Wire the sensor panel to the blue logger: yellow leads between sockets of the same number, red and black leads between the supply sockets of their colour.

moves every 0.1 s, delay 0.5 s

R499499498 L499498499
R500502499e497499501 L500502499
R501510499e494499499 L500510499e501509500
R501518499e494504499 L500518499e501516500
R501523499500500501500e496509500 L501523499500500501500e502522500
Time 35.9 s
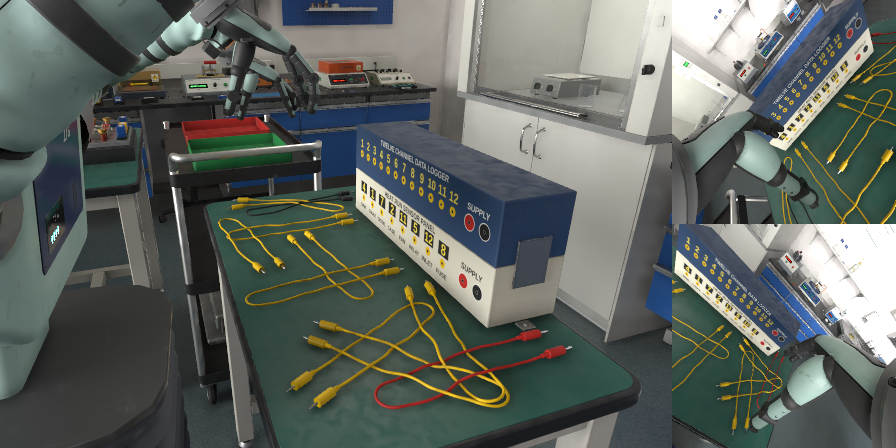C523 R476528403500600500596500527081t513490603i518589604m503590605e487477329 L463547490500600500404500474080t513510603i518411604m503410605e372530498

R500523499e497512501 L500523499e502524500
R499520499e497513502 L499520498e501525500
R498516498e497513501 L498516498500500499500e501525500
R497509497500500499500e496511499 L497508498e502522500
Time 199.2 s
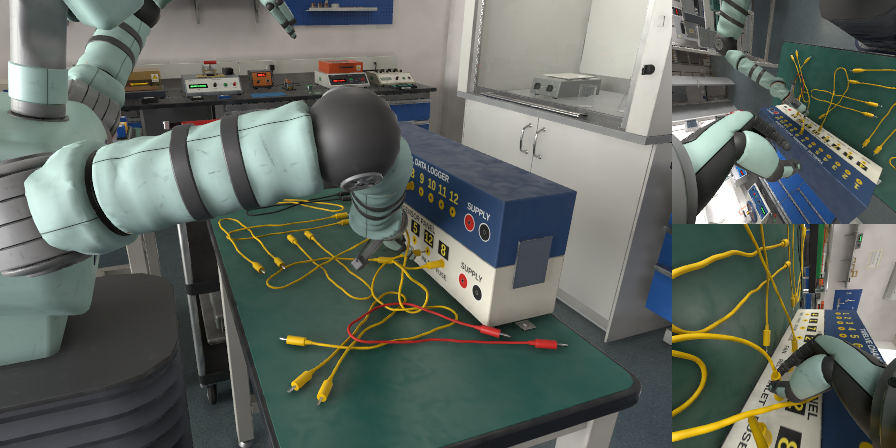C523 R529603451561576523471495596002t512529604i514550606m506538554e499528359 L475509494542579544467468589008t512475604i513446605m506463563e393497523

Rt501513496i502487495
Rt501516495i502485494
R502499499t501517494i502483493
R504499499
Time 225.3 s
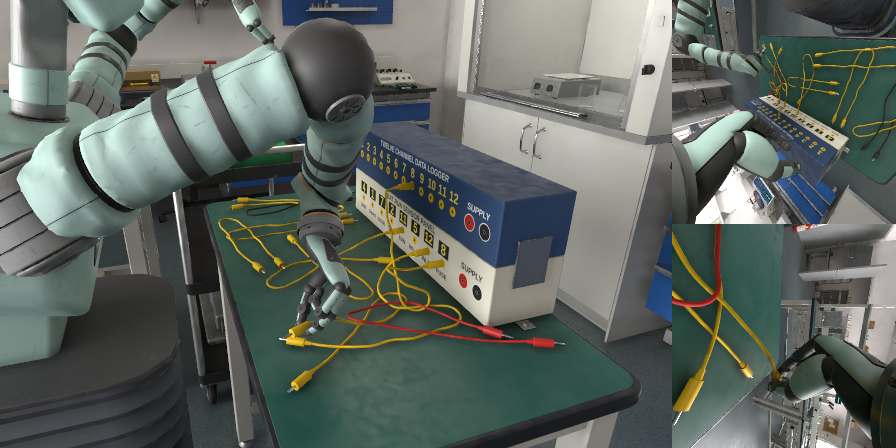C523 R486597387449576461562501421003t513529604i513550605m506538554e494514366 L462516524551571549468463587008t512475604i513446605m506463563e375514532

R494497510500519500500
R494497510500519500500
R494497511500518500500
R494497511500518500500
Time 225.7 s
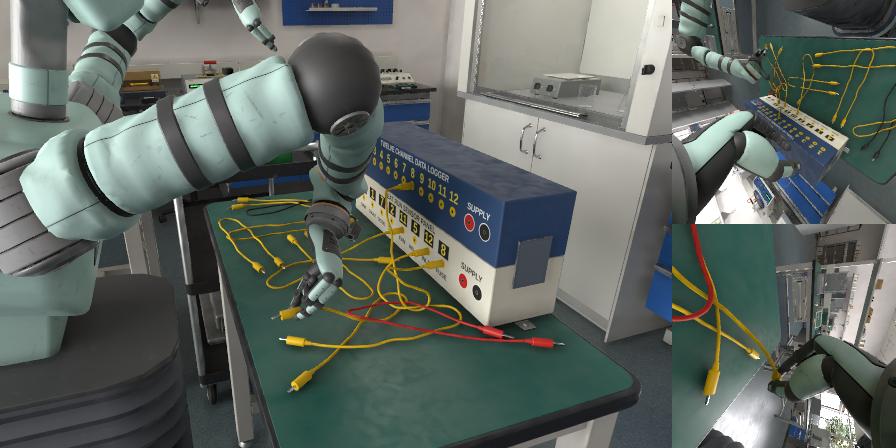C523 R483595393440576476537500407003t513529604i513550605m506538554e496517366 L462516524551571549468463587008t512475604i513446605m506463563e375514532

R494497511500519500500
R494497511500519500500
R494497510500518500500t501509497
R494497510500518501500t501508498i501493498
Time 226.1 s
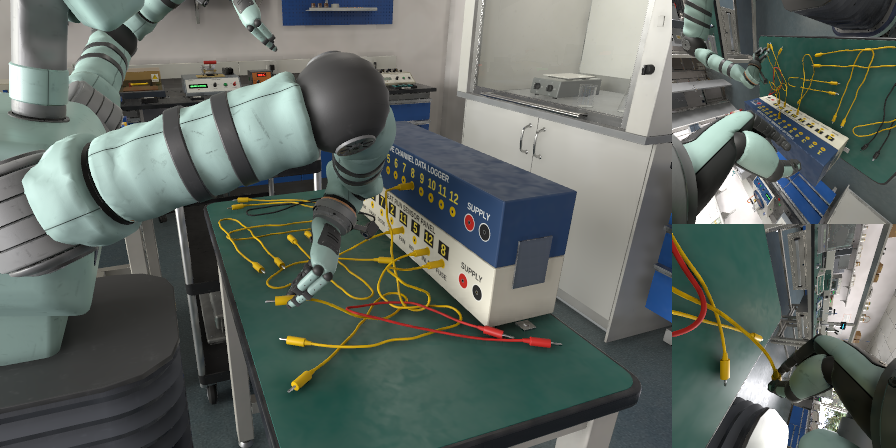C523 R481594399436577494509500400003t513529604i513550605m506538554e497522363 L462516524551571549468463587008t512475604i513446605m506463563e375514532

R494497511500518501500
R495498511500519500500
R495498512500519500500
R496498512501518500500
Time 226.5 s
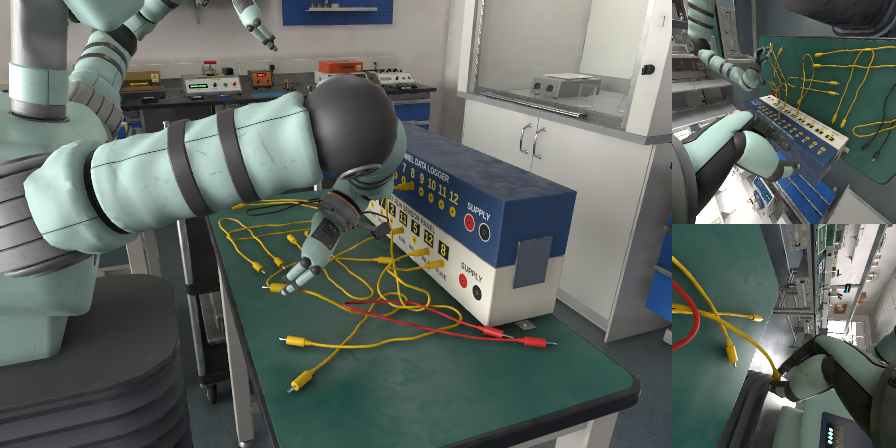C523 R479593405437577512481499402003t513529604i513550605m506538554e499526359 L462516524551571549468463587008t512475604i513446605m506463563e375514532

R498499512501518500500t501509497i501491497
R498499513500519500500
R498499513500519500500
R498499513500519501500t501510497i502490497m500500499
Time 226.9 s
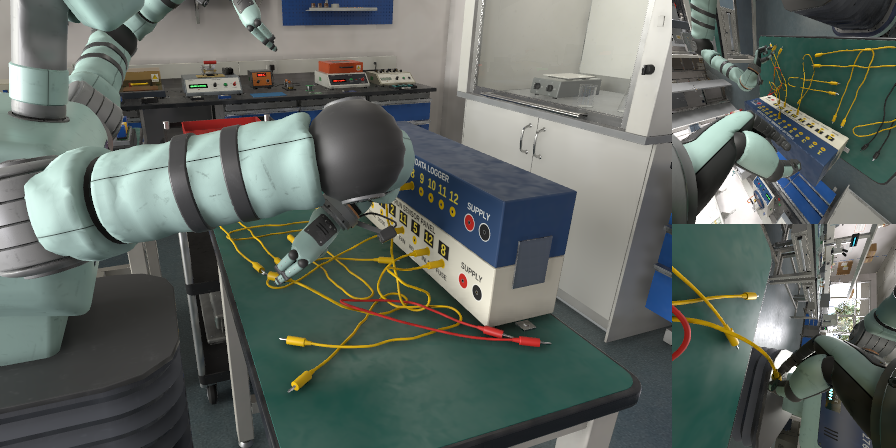C523 R477593411443577528454498411002t513529605i513550606m506538554e500531354 L462516524551571549468463587008t512475604i513446605m506463563e375514532

R498499513501518500500t501512496i502488496
R498499513501518500500t501513495i502487495
R498499513500519500500t501515494i502485494
R498499514500519500500t501513495i502487495
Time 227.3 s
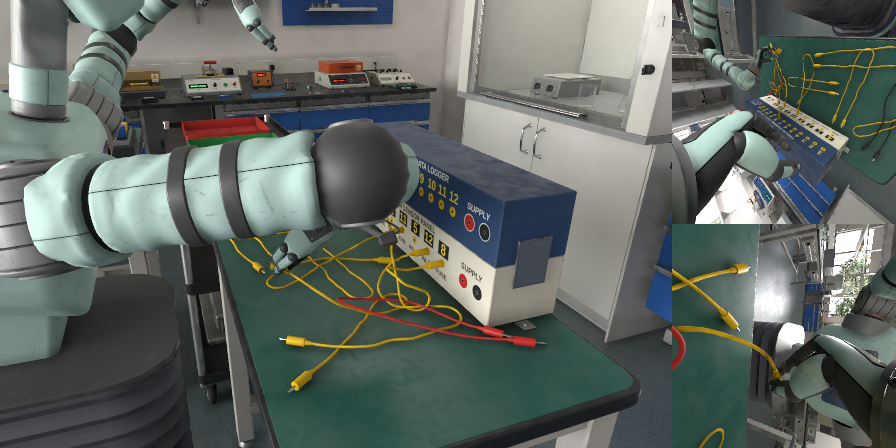C523 R476593418453577543431499428002t513529604i513550606m506538554e501534350 L462516524551571549468463587008t512475604i513446605m506463563e375514532

R498499513500518500500t502515495i503486495
R499499513501518500500t502516494i503484494
R500500512501519500500e499499495
R501501511500519501500
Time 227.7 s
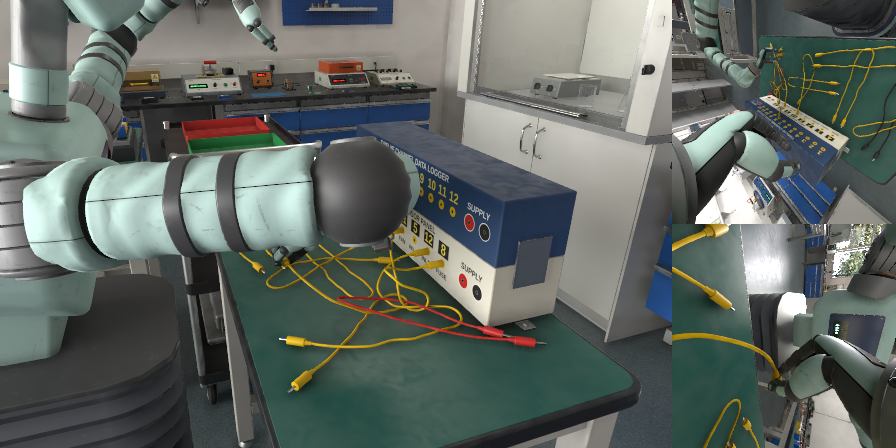C523 R476593425467577555413498450002t513530604i513550605m506538553e501537346 L462516524551571549468463587008t512475604i513446605m506463563e375514532

R503501510500518501500
R504502509501518500500t501514495i501487495
R505502509501519500500t501509497i500491497
R504502510500519500500t501511497i501490497
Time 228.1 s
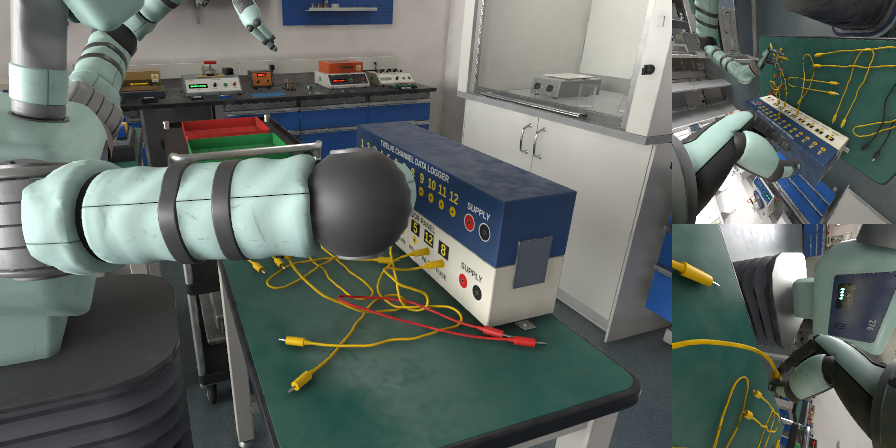C523 R476593432484577562403498477002t513530604i514550606m506538553e500538343 L462516524551571549468463587008t512475604i513446605m506463563e375514532

R504502510500518500500t501509497i501491497
R505502510501518500500t502511496i502489496
R504502510501518500500t501512496i502487496
R504502510500519500500t501514495i502486495
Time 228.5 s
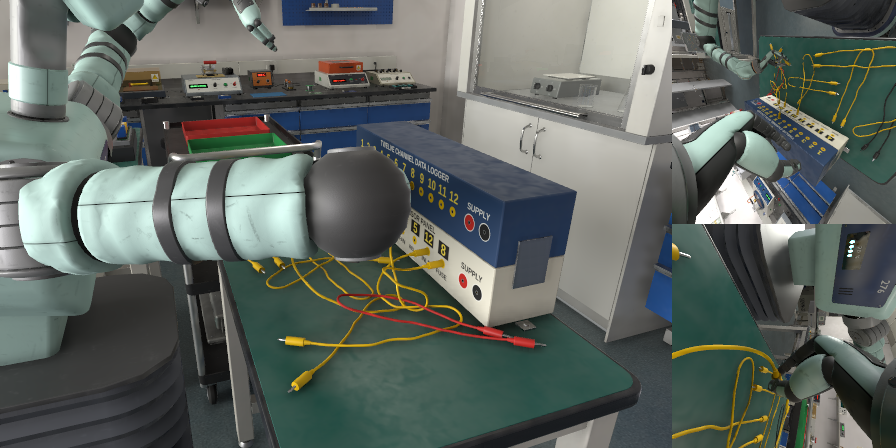C523 R479595437501577564400497505002t513530604i514550606m506538553e500537341 L462516524551571549468463587008t512475604i513446605m506463563e375514532

R505502510500519500500t502516494i503485494
R506502509500518500500i503484494
R508501508500518500500
R510501508500519500500
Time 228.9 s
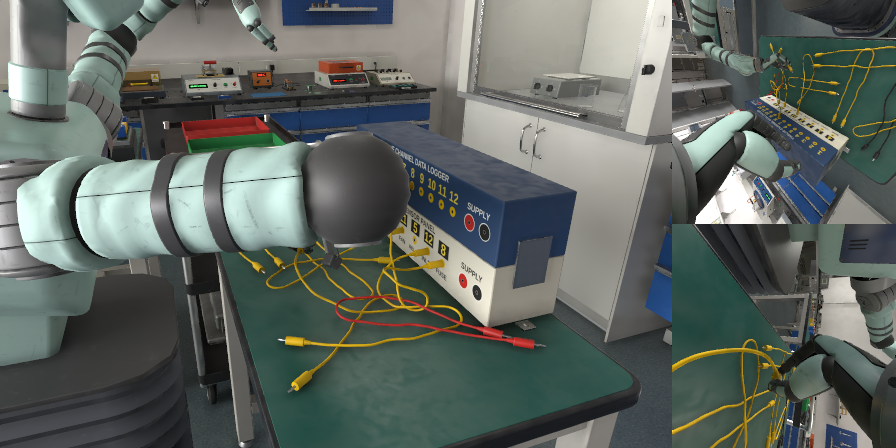C523 R482596442519577561406497533002t514529604i513550606m506538553e500534342 L462516524551571549468463587008t512475604i513446605m506463563e375514532

R511502507500519499500
R511502507500519499500
R511501507500519499500
R511501507500518499500
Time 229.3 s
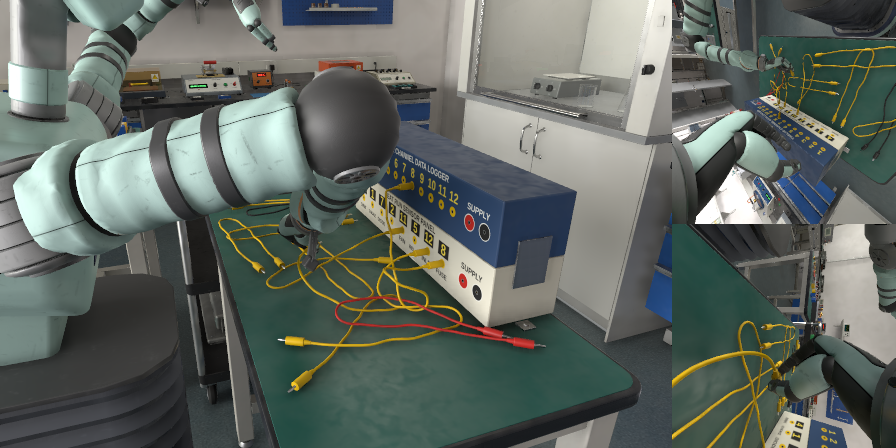C523 R485598446535577554419496558002t514529604i514549606m506538553e498521352 L462516524551571549468463587008t512475604i513446605m506463563e375514532

R512502507501517500500
R514502508501515500500
R518502509500511500500
R522502509500506500500
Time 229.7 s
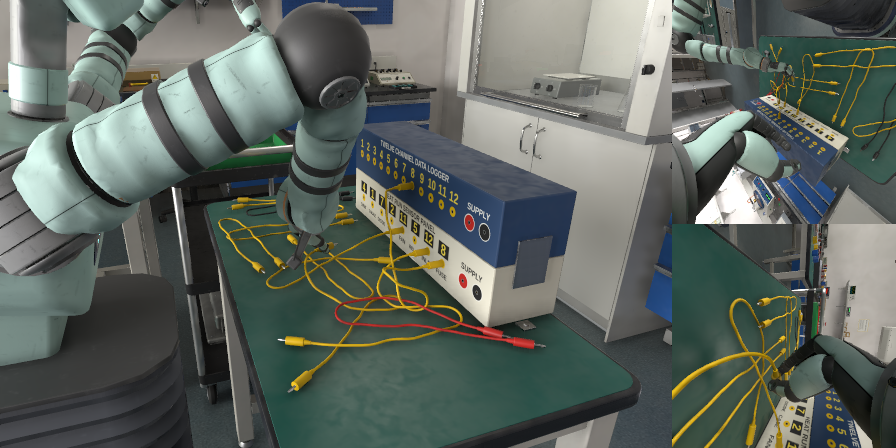C523 R490599449549577542438496579002t514530604i514549606m506538553e492510366 L462516524551571549468463587008t512475604i513446605m506463563e375514532

R525502509501503500500t502515495i502486495e505511503
R527501509t501510497i501491497e507513500
R527501509t501512496i501489496e507513499
R525501509t501513495i501487495e507515501
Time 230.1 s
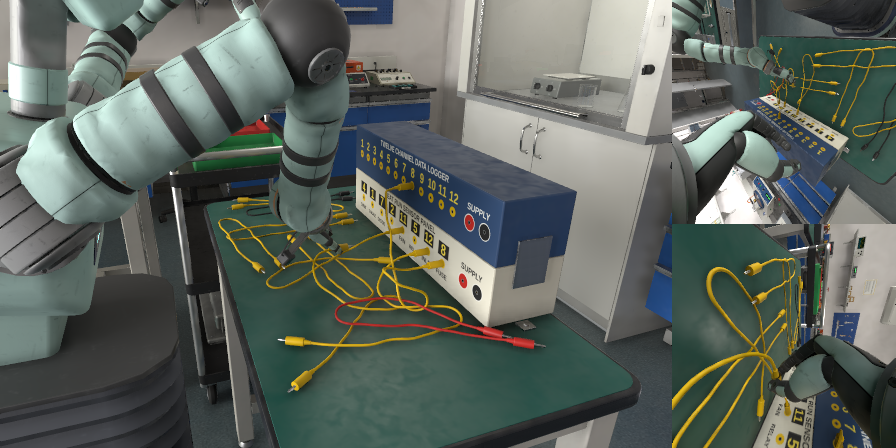C523 R497601453558577528461496592002t514530604i514549606m506538553e488507377 L462516524551571549468463587008t512475604i513446605m506463563e375513532

R522500508t502515494i502485494e507514499
R518498506t501513495i501487495e506512499
R513499503t501515495i502486495e504509501
R508499502t501513495i502487495
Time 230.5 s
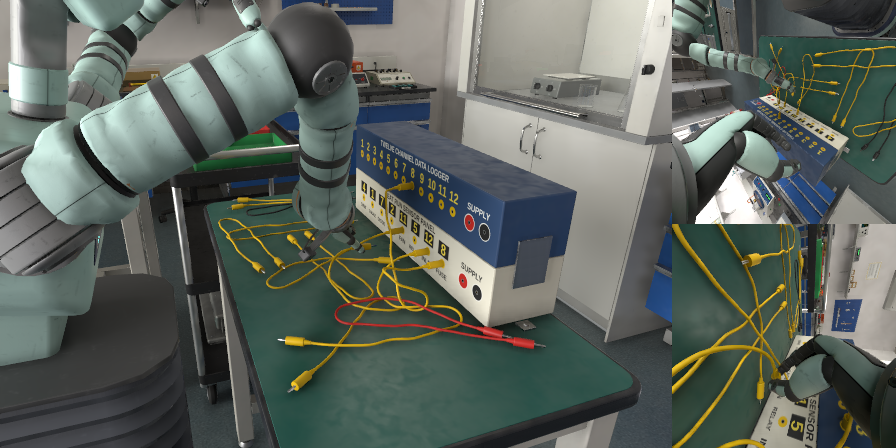C523 R508602457559577525466495594002t514530604i514550606m506538553e490511378 L462516524551571549468463587008t512475604i513446605m506463563e375513532

R504499500t500508498i501492498
R500498499i501493498
Rt500507498
R499498499
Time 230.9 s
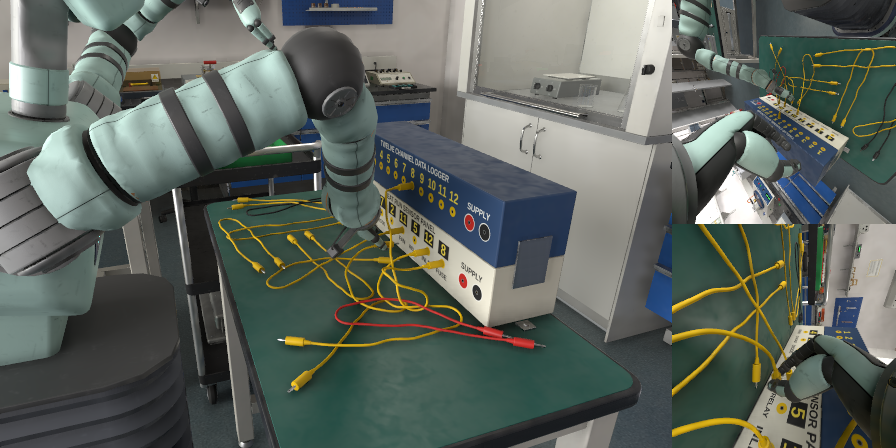C523 R519603461559577525466496594002t514530604i513550606m506538553e492516378 L462516524551571549468463587008t512475604i513446605m506463563e375514532

Rm500500501
R502498500501499499500
R504498500501498498500
R507499501501497498500
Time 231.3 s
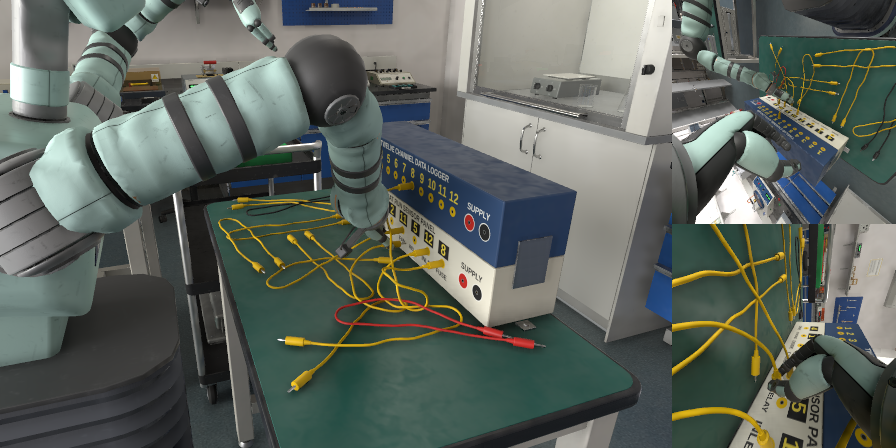C523 R521603461559577525466495594002t514529604i513550606m506538553e493518378 L462516524551571549468463587008t512475604i513446605m506463563e375514532

R508499502501497498500
R508498501
R506498501
R504498501
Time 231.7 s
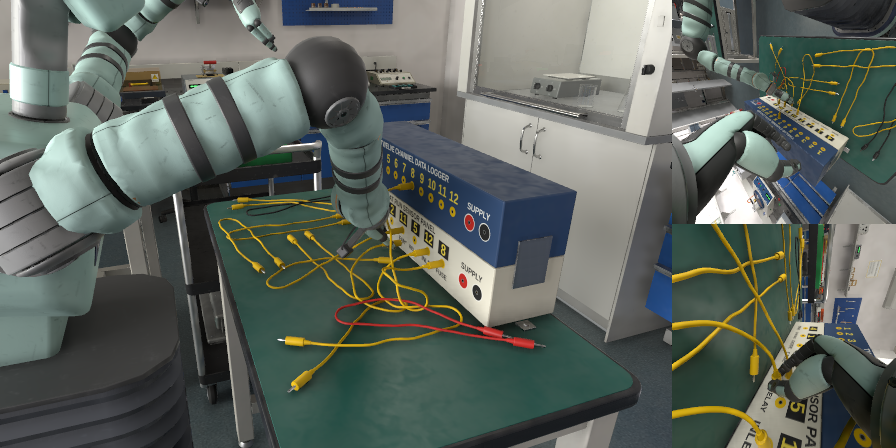C523 R522603462560576526465495594002t514529604i513550606m506538553e493518378 L462516524551571549468463587008t512475604i513446605m506463563e375514532

R503498500
hold
Rt500509497i502491497
Rt500511496i502489496m500500499
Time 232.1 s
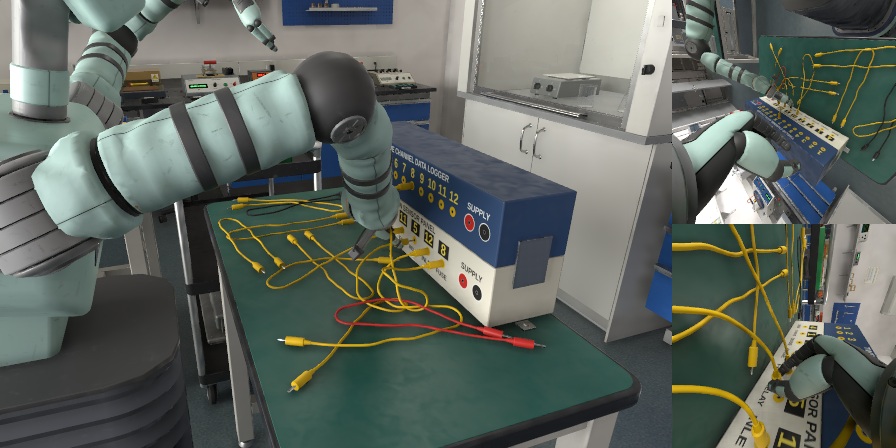C523 R525603463560574528462495592002t514529604i513550606m506538553e495522376 L462516524551571549468463587008t512475604i513446605m506463563e375514532

Rt500513496i502488496
Rt500515494i502485494
R502499500t500516494i502484494
R503499500
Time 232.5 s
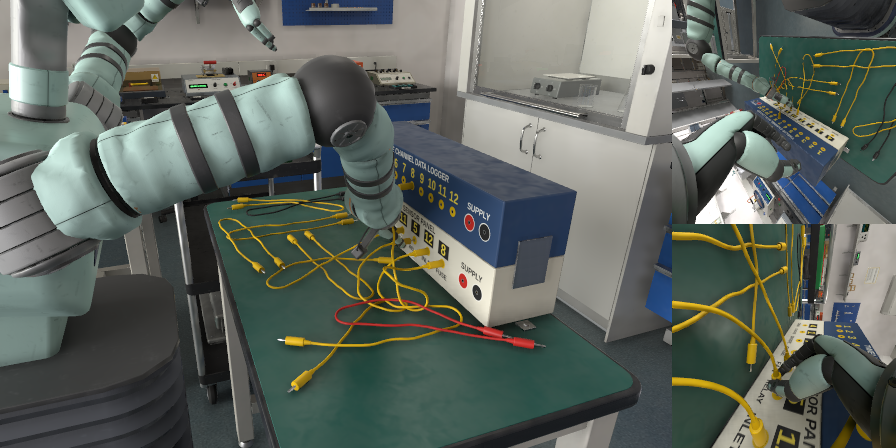C523 R526603463560574528462495592002t514529604i513550606m506538553e495523376 L462516524551571549468463587008t512475604i513446605m506463563e375514532

R505499500
R507499500
R506499500
R506499500
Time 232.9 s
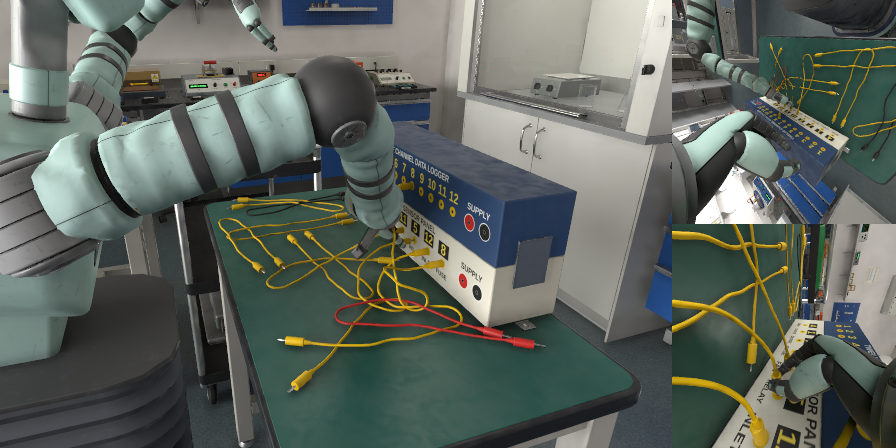C523 R527603463560574528462495592001t514530604i513550606m506538553e495523376 L462516524551571549468463587008t512475604i513446605m506463563e375514532

hold
hold
hold
R502498499t499508497i501491497
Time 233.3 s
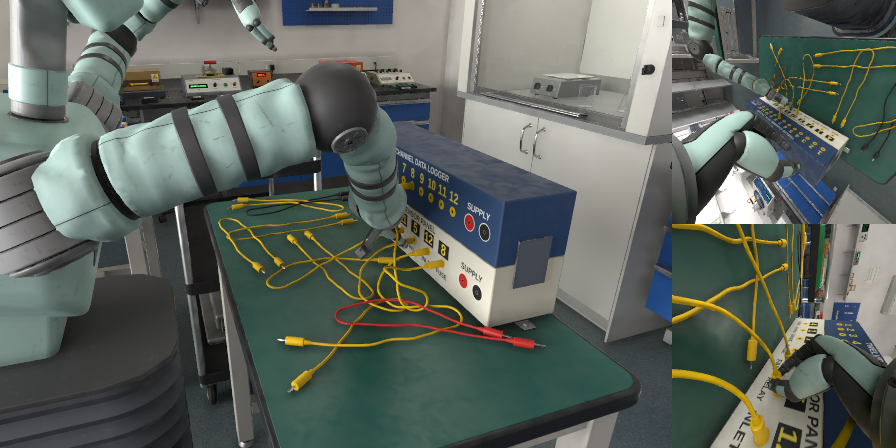C523 R528603464560575529462495592001t514530604i513550606m506538553e496524376 L462516524551571549468463587008t512475604i513446605m506463563e375514532

R499498499t499500500i500499500
R499498499t500499500i500501500
Rt500499500i500502500
Rt500498500i500502500
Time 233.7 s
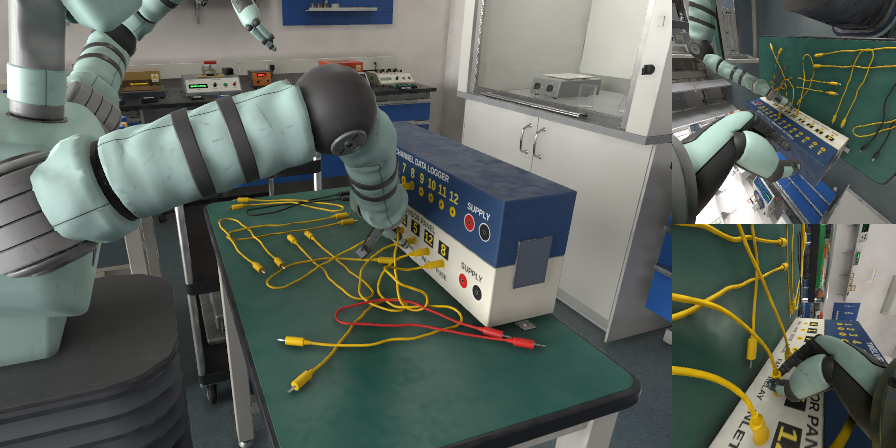C523 R528603464560575529462495592001t515530604i513550606m506538553e496525376 L462516524551571549468463587008t512475604i513446605m506463563e375514532

Rt500498500i500502500
R496499499500502500500t499495500i499505499m500499504
R495499498500505500500i500504499m500499503
R494498498500507500500t499497500i500502500m499499506
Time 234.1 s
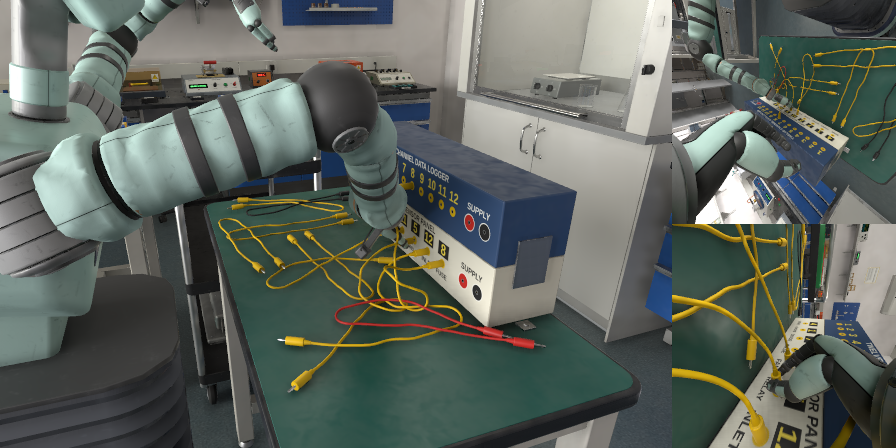C523 R528603464560574529462495592004t515528604i513552606m506538553e496524376 L462516524551571549468463587008t512475604i513446605m506463563e375514532

R492499498500509501500t498498500m499500504
R493500498500508501500m500500505
R495499498500506500500t499499500m500500504
Rm500500502
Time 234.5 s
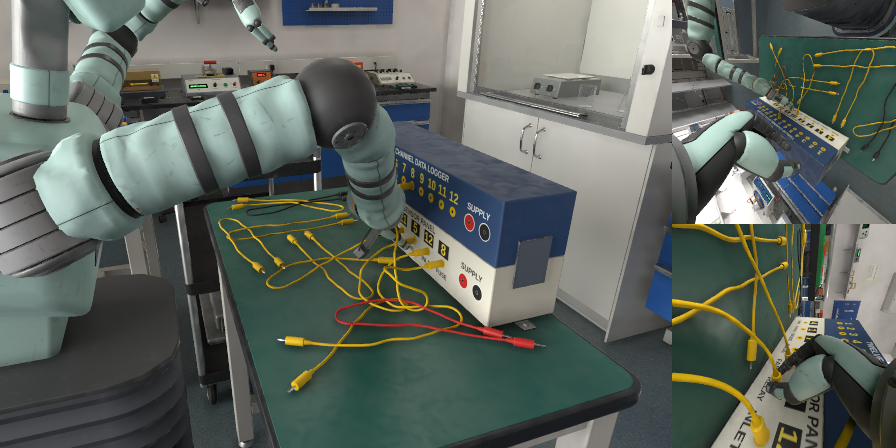C523 R528603464561574527464495593008t514525604i513555605m506537555e495523377 L462516524551571549468463587008t512475604i513446605m506463563e375514532

R499498498500501500500m500500502
hold
hold
Rt500502500i500496499
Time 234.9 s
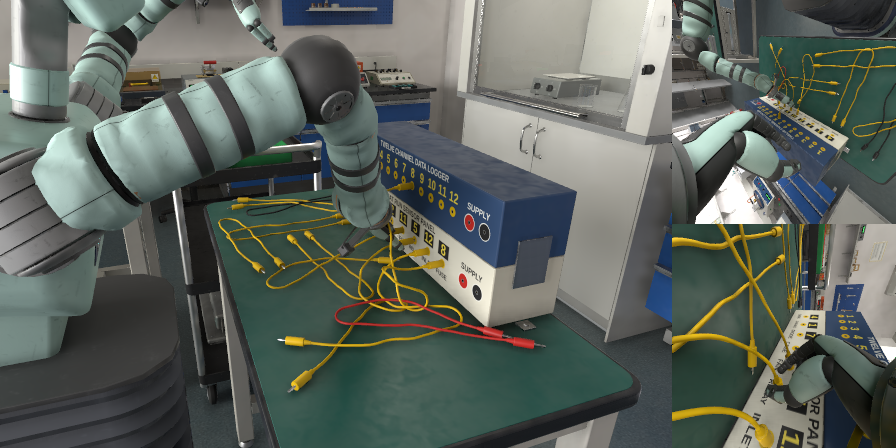C523 R525604463563575520475495597011t513523604i513557606m505536560e491518382 L462516524551571549468463587008t512475604i513446605m506463563e375514532

Rt500505500i500494500
hold
Rt500504500i501495500
Rt500504500i501494500
Rt500504500i501494500
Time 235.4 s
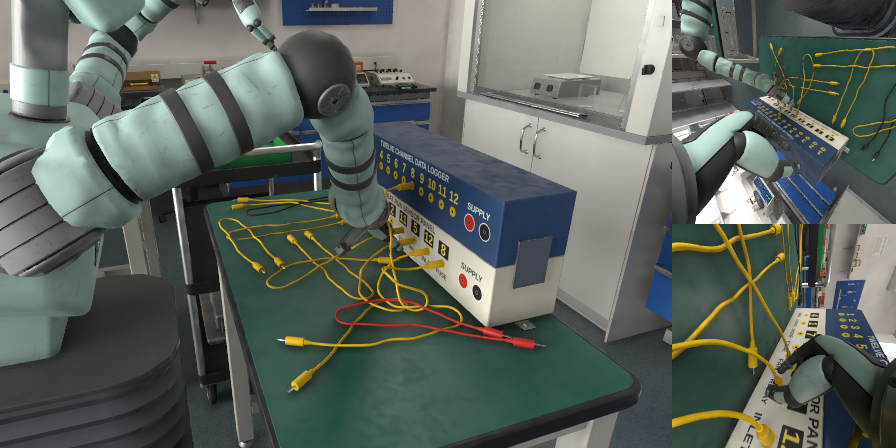C523 R525604463563575519477495597011t513523604i513556606m505536563e490517384 L462516524551571549468463587008t512475604i513446605m506463563e375514532

Rt500504500i501494500
Rt500504500i500496499
Rt500503499i500495498m500500499
Rt500508497i501490496m500500498
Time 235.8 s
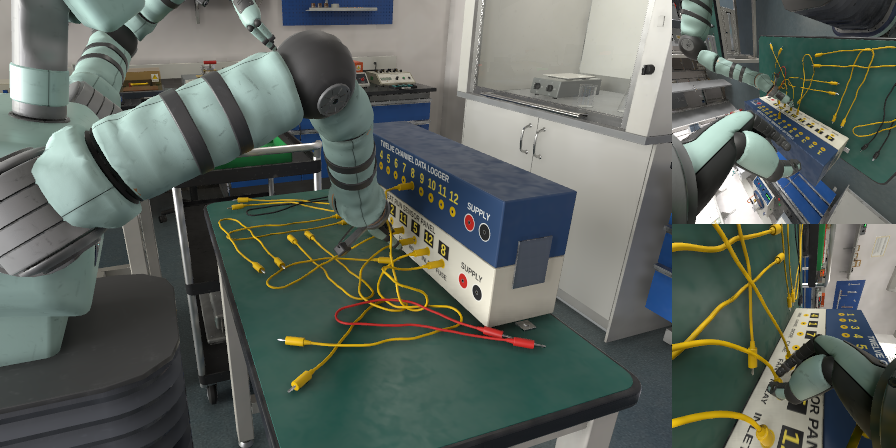C523 R525604463564575519477495597003t513527604i513550606m505536563e490517384 L462516524551571549468463587008t512475604i513446605m506463563e375514532

Rt501512496i503486495m500500497
Rm500500497
Ri502487495m500500497
Rm500500497
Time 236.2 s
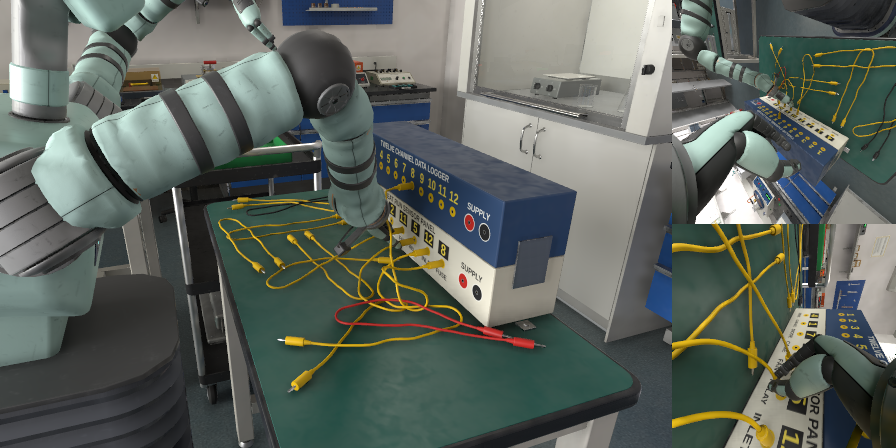C523 R525604463563575519477495597000t513530605i514546606m505536563e490517384 L462516524551571549468463587008t512475604i513446605m506463563e375514532

R499499499
Rm500500497
hold
hold
